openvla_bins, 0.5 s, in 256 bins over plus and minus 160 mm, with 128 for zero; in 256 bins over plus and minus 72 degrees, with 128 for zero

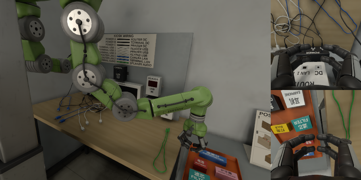R 256 269 617, -4 95 31, -77 -22 59, 3, tips 19 -9 131, 18 10 130, -18 9 131, -18 -9 130. L -448 -94 1194, -5 95 30, -84 -20 50, 28, tips 18 24 131, 18 -20 131, -18 -20 131, -18 21 131. Base. Camera 1336, 6 -96 -28

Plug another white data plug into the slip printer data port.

128 128 128 128 128 128 5 128 128 128 128 128 128 128 128 128 128 128 128 145 180 64 124 192 146 53 128 126 128 128 128 128 128 128 128 128 128 128 127 128 128
